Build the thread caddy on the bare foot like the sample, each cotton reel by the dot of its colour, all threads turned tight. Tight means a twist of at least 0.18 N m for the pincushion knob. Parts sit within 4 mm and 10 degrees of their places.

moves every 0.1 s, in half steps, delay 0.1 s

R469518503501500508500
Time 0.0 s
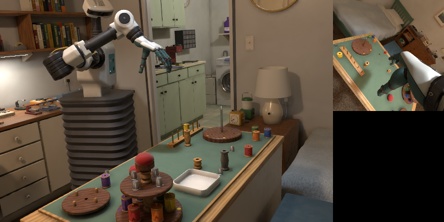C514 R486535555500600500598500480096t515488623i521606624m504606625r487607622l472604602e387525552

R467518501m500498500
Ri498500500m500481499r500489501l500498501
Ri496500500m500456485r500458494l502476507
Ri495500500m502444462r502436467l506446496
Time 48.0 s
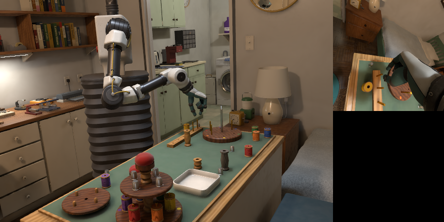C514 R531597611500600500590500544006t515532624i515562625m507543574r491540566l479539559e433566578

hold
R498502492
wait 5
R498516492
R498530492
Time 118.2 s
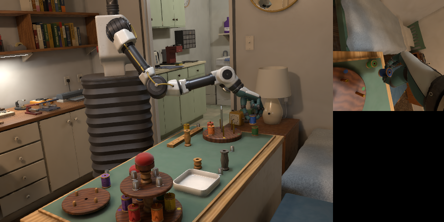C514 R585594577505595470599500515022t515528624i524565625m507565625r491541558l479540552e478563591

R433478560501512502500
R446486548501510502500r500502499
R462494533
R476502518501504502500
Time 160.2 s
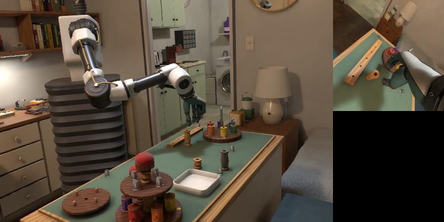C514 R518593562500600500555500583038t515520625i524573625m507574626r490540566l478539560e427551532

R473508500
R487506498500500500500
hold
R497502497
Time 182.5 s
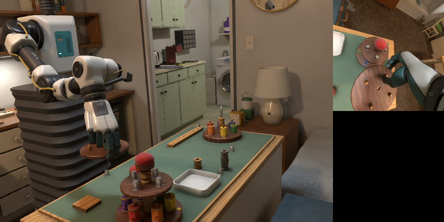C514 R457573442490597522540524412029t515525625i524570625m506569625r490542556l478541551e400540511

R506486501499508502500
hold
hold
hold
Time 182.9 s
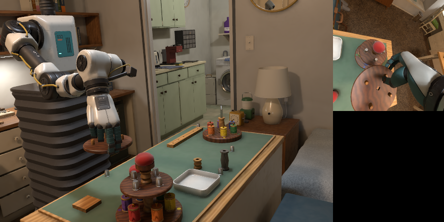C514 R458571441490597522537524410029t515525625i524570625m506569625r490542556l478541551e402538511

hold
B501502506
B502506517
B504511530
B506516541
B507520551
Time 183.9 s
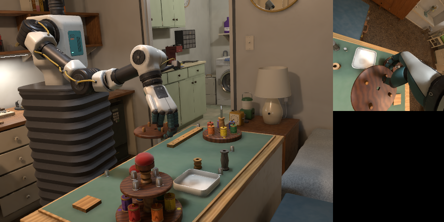C514 R503571475485597519557524422029t515525625i524570625m506569625r490542556l478541551e435538532

B510531582
B510531582
B510531581
B509529578
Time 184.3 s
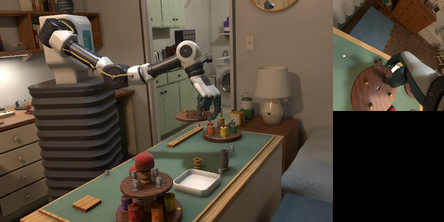C514 R538571517481597515574524437029t515525625i524570625m506569625r490542556l478541551e458538557

B509527572
B508524564
B507520554
R496500500502500499500 B506516545
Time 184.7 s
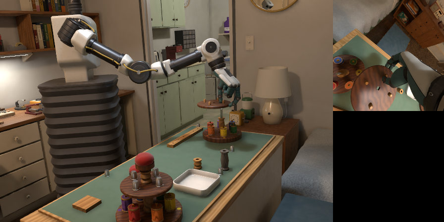C514 R559571558479597511585524453029t515525625i524570625m506569625r490542556l478541551e473539580

B504512534
B502507521
B500502510
hold
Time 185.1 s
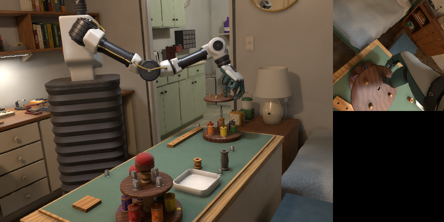C514 R567571579478597509589524460029t515525625i524570625m506569625r490542556l478541551e477539588

hold
hold
Rt499512497r499501500l500501499
hold
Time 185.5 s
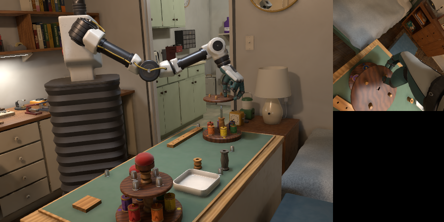C514 R566571577478597510589524461029t515525625i524570625m506569625r490542556l478541551e476539587

hold
hold
hold
R499498496500504500500
R501496496500510500500
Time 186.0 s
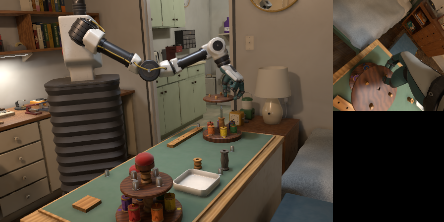C514 R566571578478597510589524460029t514525625i524569625m506569625r489543556l478542550e477539588

R503506495500518500500
R505518494500522500500
R505524494500518500500
R503520495502512499500
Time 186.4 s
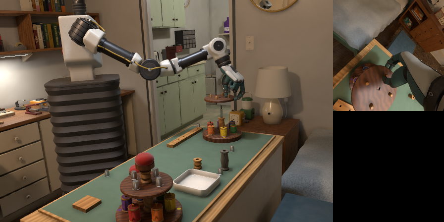C514 R567573577479597512583524450029t514525625i524569625m506569625r489543556l478542550e478538589

R499514496
Rt501512497i499494498
R497502497500502500500
hold
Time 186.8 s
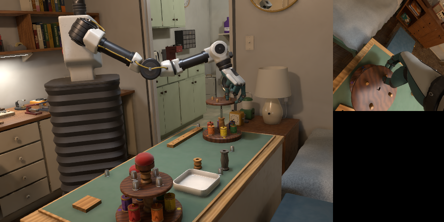C514 R568575577480597513582524448029t514525625i523569625m506569625r489543556l478542550e478538589

R497500497500500500500
hold
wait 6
R494502495
R494502493
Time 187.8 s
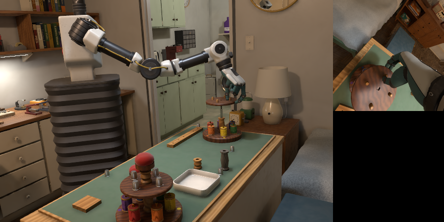C514 R568575577480597513581524447029t514525625i523569625m506569625r489543556l478542550e478538589

hold
hold
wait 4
R498502499
R498508499501500502500
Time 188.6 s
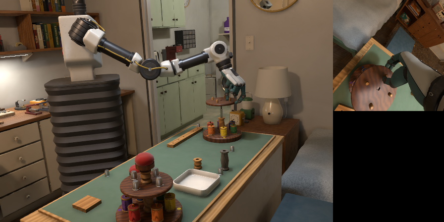C514 R568575577480597513581524447029t514525625i523569625m506569625r489543556l478542550e477538589

R498512501499500502500
R498514501499500502500
R496512501499500502500
R496510499t502512497i500495499
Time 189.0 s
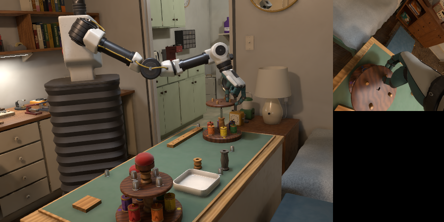C514 R568577577478597512581525447029t514525625i523569625m506569625r489543556l478542550e478537589

R496508499
R497508497
R495510497
R497512497
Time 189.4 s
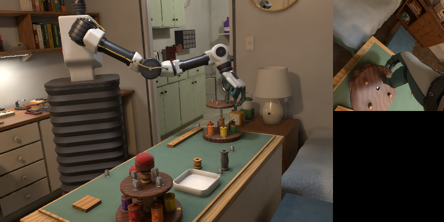C514 R568579577478597512581525447029t516525625i524569625m506569625r489543556l478542550e478537590

R496514499
R498514499
R496514499
R497514497
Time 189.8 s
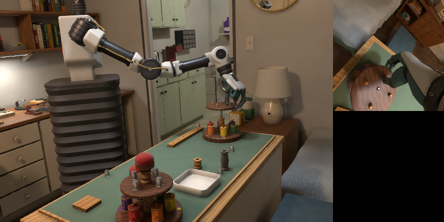C514 R568581577478597512581525447029t515525625i524569625m506569625r489543556l478542550e478538590

R495514497
R495512497
R495512497
R498512499
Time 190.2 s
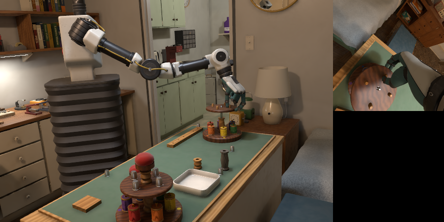C514 R568584577478597512581525447029t515525625i524569625m506569625r489543556l478542550e477538590

R498514499
R498514499
R495514497
R496514499
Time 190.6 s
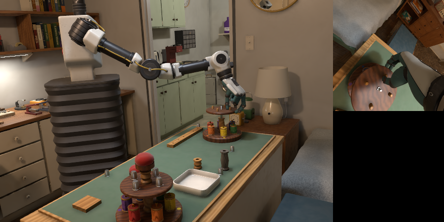C514 R568586577478597512581525447029t515525625i524569625m506569625r489543556l478542550e477538590

R498514499500498500500
R498514499
R498512499500498500500
R498512499502498499500
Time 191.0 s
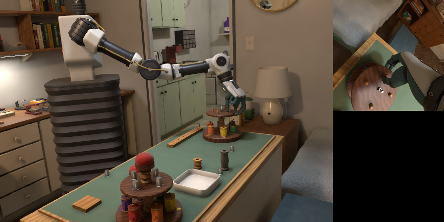C514 R568589577478597511582525448029t515525624i524569625m506569625r489543556l478542550e477538590

R496514499
R495514497500498500500
R496514499500498500500
R498512499
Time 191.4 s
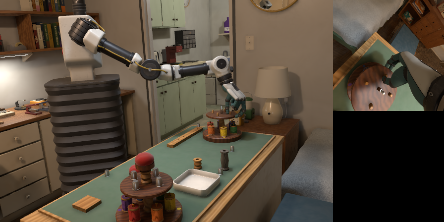C514 R568592578477597511582525449029t515525624i524569625m506569625r489543556l478542550e477538590

R498510499500498500500
hold
hold
hold
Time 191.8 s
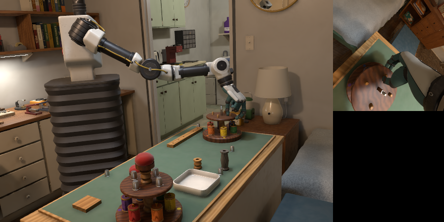C514 R568593578477597511583525450029t515525624i524569625m506569625r489543556l478542550e477538590

Rt500506499i500497500m500497499
Rt500499500i500499500m500499500
Rt500498500i500502500m500502500
Rt500496500i500504500m500504500
Rt500493500i500508500m500508500r500499502l500499501
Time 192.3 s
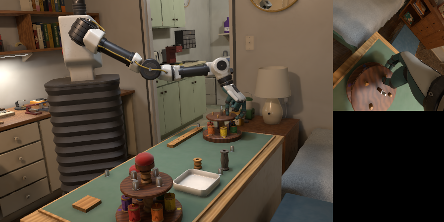C514 R568593578477597511583525450033t515522625i524571625m506571625r489543556l478542550e477538590

Ri500506500m500506500r500500504l501498505
R495502497t500496500i500503500r500499505l500499504
Rr500499503l501498504
Rr501497504l501499504
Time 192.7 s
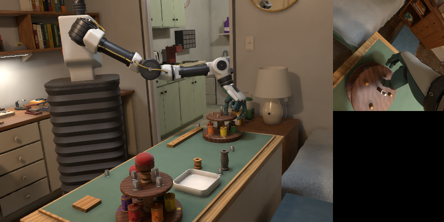C514 R568593578477597511583525450045t515517625i524576625m506577625r490542561l478540555e477538590

Rl501499504
Rt500501500r500498503l501500504
Rr500500502l500500502
hold
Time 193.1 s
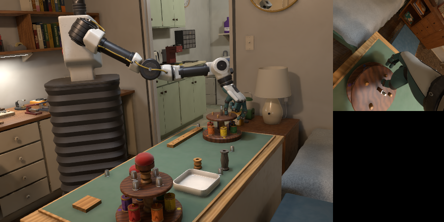C514 R568593578477597511583525450044t515517625i524576625m506577625r490540565l479539559e477538590

R495498497r500501501
R495486497r500501501
R495472497t500501500m500499500
R495464497t500506499i499498500m500497499
R494466493t500503500i500497501m500497500
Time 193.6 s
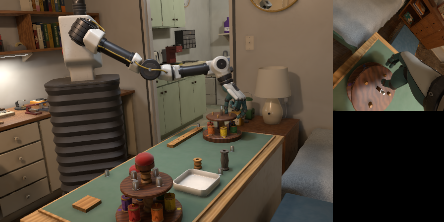C514 R568589578477597511583525450043t515518625i524576625m506576625r490540566l478539559e477538590

R483478478499500498500t500504499i500498500m500498499
R471492458499500496500t500499500i500498500m500499500
R453508430498502494500
R440516409498502492500
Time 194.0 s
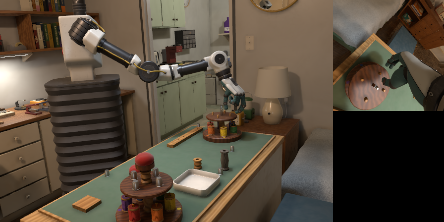C514 R565585573479597510583523450037t515521624i524573625m506574625r490540566l478539559e472545585

R431522397495502491500
R428524396495502491500
R430526395495502491500
R430528395497502490500
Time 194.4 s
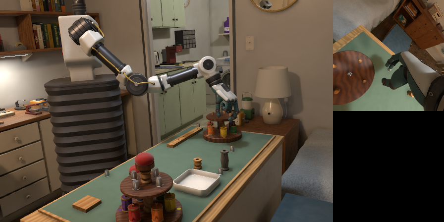C514 R552589554485599507584517448038t515520624i524573625m506574625r490540566l478539559e458556568

R432526395495502491500
R430526395496504493500
R430526395496504493500
R431528397497502490500
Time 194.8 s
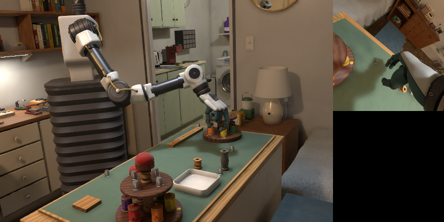C514 R539594533491599505584510446038t515520624i524573625m506574625r490540566l478539559e441558548

R431526397495502491500
R433526397495502491500
R440524407496502493500
R448524421498502492500
